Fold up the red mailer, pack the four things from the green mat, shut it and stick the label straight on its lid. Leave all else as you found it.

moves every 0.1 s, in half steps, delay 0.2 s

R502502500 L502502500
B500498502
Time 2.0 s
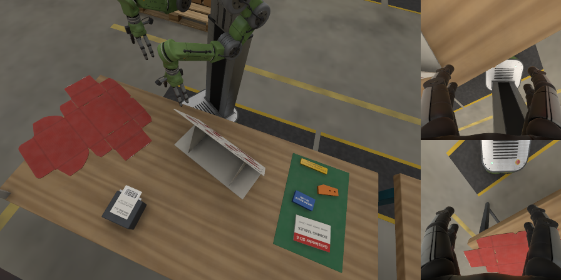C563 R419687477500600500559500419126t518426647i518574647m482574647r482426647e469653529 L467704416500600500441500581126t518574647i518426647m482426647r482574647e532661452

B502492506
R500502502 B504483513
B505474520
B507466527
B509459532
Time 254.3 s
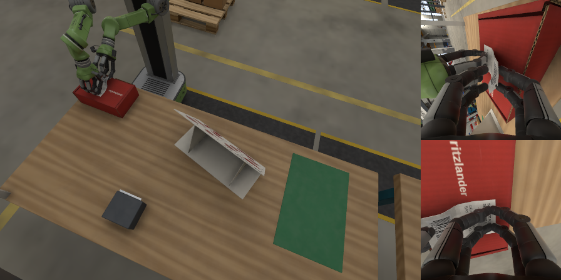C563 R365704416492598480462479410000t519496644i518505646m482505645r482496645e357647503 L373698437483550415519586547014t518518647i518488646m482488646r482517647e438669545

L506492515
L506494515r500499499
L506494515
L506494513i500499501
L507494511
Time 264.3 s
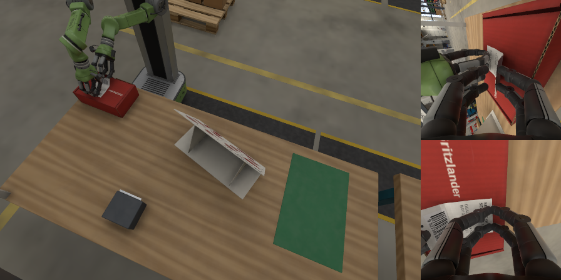C563 R364704413492598480462478410000t518495644i518505646m482506646r482496645e357642500 L373696434482551416519586548015t518520647i518488646m482488646r482518647e437669544

Lt500506499i500492500m500492500r500507499
Lt500512499i500485500m500485500r500512499
Lt500512499r500513499
Lt500510500m500490501r500511500
L502502498r500507500
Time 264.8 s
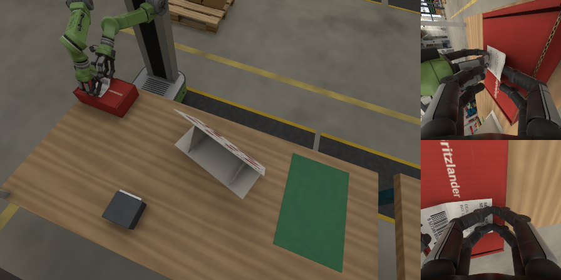C563 R364704413492598480462478410000t518495644i518506646m482506646r482496645e357642500 L373696434482551416519586548036t518529646i518478646m482478646r482527646e437669544

Lt500498500i500506499m500505499r500496500
Lt500488498i500517496m500517496r500482497
Lt500478495i500528490m500528490r500469491
Lt500477494i500529488m500529488r500468489
Lt500490497i500511495m500511495r500484494
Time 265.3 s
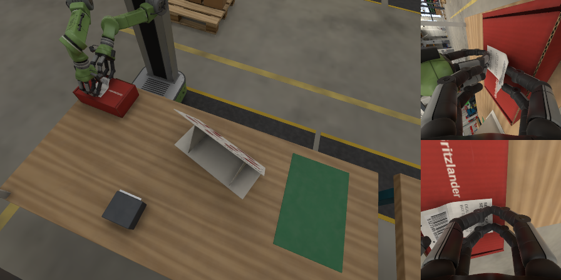C563 R364704413492598480462478410000t518495644i518505646m482506646r482496645e357642500 L373696434482551416519586548031t518529645i518482644m482481644r482526646e437668544

Lt500494500i500502502m500502502r500491498
Lt500499502i500496506m500495506r500496500
Lt500500502i500494506m500494506r500499501
Li500497502m500496502
L504502500t500500499i500501498m500501498r500500499
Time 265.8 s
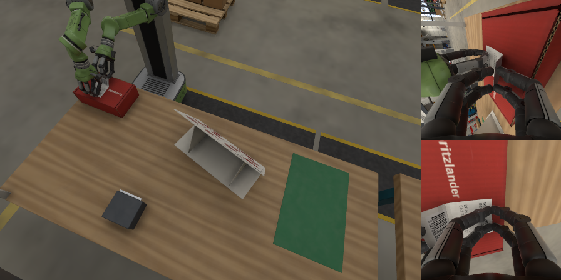C563 R364704413492598480462478410000t518496644i518506647m482507646r482496645e357642500 L372697434482551416519586548003t519516645i518497641m482496641r482512644e437669544

L504506500i500503496m500503496
L504508502t500501499i500501497m500502497r500501499
L504508502t500502499i500499499m500500499r500502499
Lt500502499i500497500m500498500r500503499
Lt500506500i500491502m500491502r500507500
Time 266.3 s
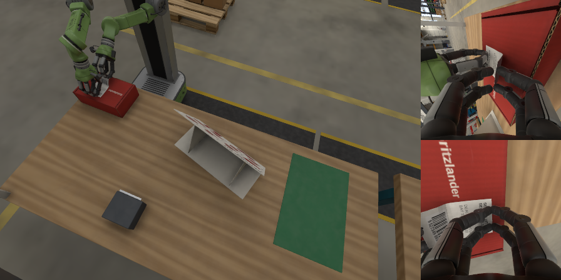C563 R364704413492598480462478410000t518496644i518506647m482507646r482496645e357642500 L373697434482551416519586548005t518518644i518497639m482496639r482514644e437669544

Lt500515502i500479505m500479505r500517502
Lt500518502i500478506m500477506r500520503
Lt500517502i500481505m500481505r500519503
Lt500512501r500514502
Lt500507501i500494501m500495501r500509502
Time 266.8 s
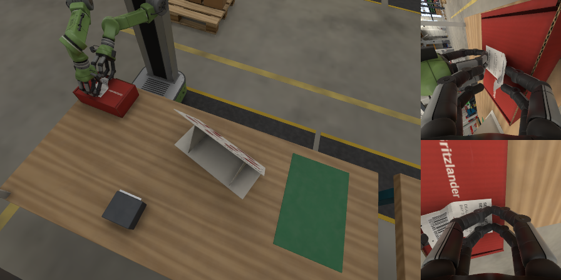C563 R364704413492598480462478410000t518496644i518506647m482507646r482496645e357642500 L373697435482551416519586548041t518534646i518477645m482476645r482531645e437669544

Lt500498500i500507499m500507499r500495500
Lt500489499i500519496m500518496r500478497
L504504500t500479496i500530490m500530490r500464491
L506500501i500523491m500523491r500473492
L507496505t500488497i500512496m500513496r500483495
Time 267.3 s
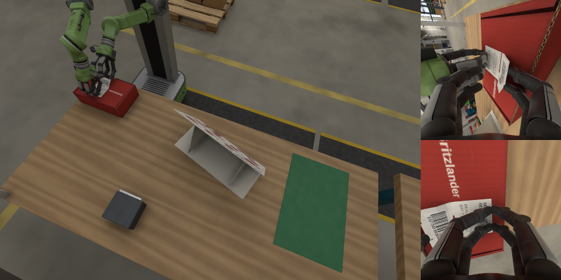C563 R364704413492598480462478410000t518496644i518506647m482507646r482496645e357642500 L373697435482551416519586548035t518532646i518481644m482481644r482529646e437669544

L507490509t500495500i500501503m500501503r500493499
L509488511t500498501i500495506m500495506r500498501
L507490511i500495505m500494505
L507490509t500498500i500496503m500496503r500499500
L507492509t500498500i500497502m500497502
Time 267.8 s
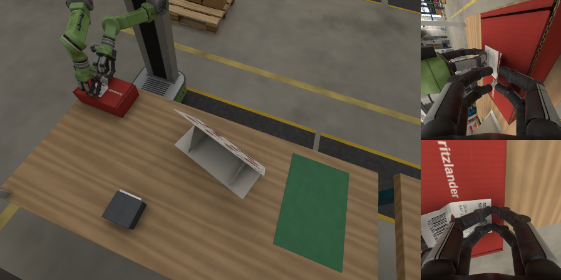C563 R364703413492598480462478410000t518496644i518506647m482507646r482496645e357642500 L373697436482551416519586548010t519521646i518495642m482495642r482517646e438669545

L507492509m500498502r500497499
R502520502 L505496507t500504501i500484502m500484502r500507501
Lt500510501i500479502m500479502r500514501
L504502499t500512501i500479502m500479501r500515501
hold
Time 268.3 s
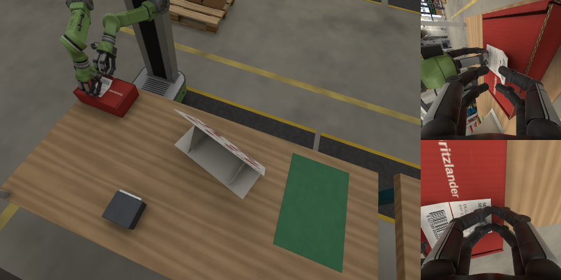C563 R364704413492598480462478410000t518496644i518506647m482507646r482496645e357642500 L374695438482551416519586548020t519522646i518485646m482485646r482519646e439668547

R502502496500500500500 Lt500504500
Li500497500
hold
L504500502
hold
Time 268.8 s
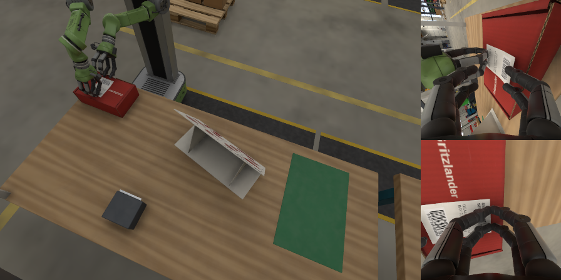C563 R364704412492598479461478410000t518495645i518505647m482506646r482496645e357642500 L374695437482551416519586548048t519532647i518468647m482468647r482532647e439668547

hold
R502508500 L519496494504500499500
R502512502502500500500 L540486489511500495500e493498495
R501514504 L552480484515500494500e489502493
R501518506504500502500 L555480481517500494500
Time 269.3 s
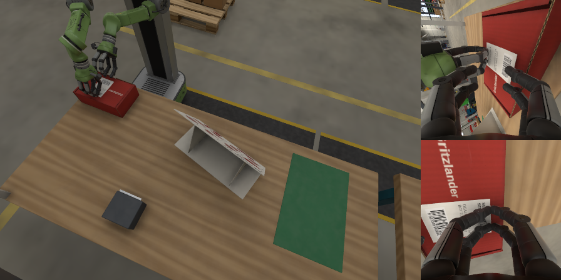C563 R364704413492598479461478410000t518495645i518506647m482506646r482496645e357643501 L376694437482553417519585549048t519532647i518468647m482468647r482532647e440667547

R499520506 L561478465520498498500
L571476444526496503500
R503520512 L577474427530496506500
R507520521 L576474419531494508500
R513520528 L577474415531494508500
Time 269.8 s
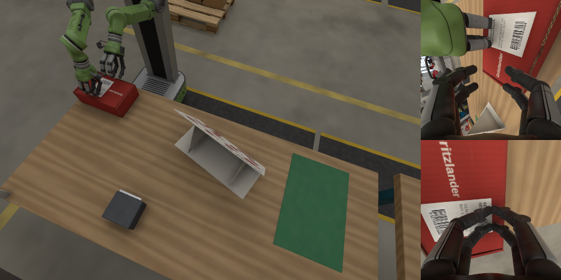C563 R364704413492598480461478410000t518496644i518506647m482507646r482497645e357643501 L392688428484567428520574564048t519532647i518468647m482468647r482532647e435665543

R514520532 L579474415531494508500
R516520532 L581474415531494510500
R516520532 L581474415529494510500
R514520532 L560480439521496507500
R514520532 L528490471
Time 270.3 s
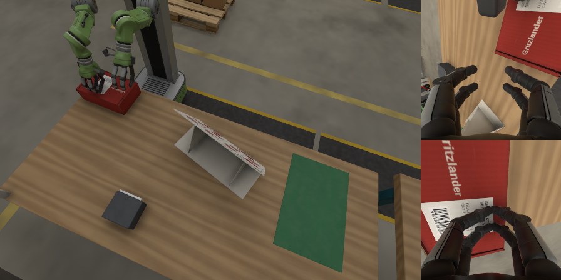C563 R366704419492597479461478411000t518496644i518506647m482507647r482497645e357649506 L411682406481584449511554583048t519532647i518468647m482468647r482532647e431657513

R514518534
R514518536
R514518534
R514518530 L502502500
R514518530
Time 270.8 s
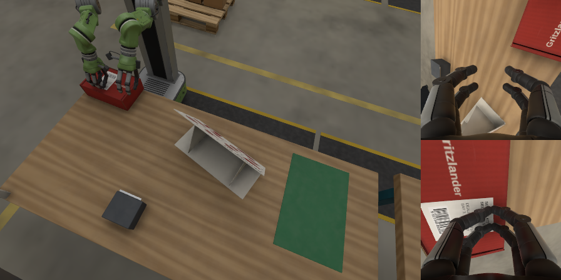C563 R369704427492597479461478410000t518496644i518507647m482507647r482497645e358654512 L417680401480587454509548587048t519532647i518468647m482468647r482532647e434651502

R514518530
R514518532
R514518532
R511518524
hold
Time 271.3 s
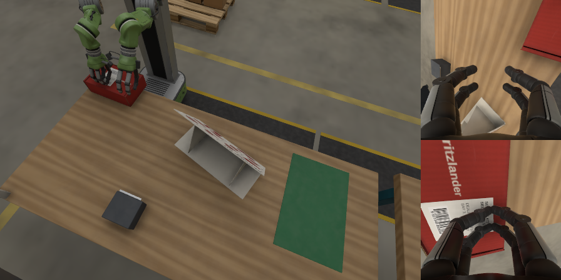C563 R372704433492597479461478410000t518496644i518507647m482507647r482497645e359657518 L417680400480586454509548587048t519532647i518468647m482468647r482532647e434651502

hold
R503518504
R503502504
R503480504
R504450500t500505497i500484491m500485492r500511493
R502424498t500492501i500502498m500502498r500495499
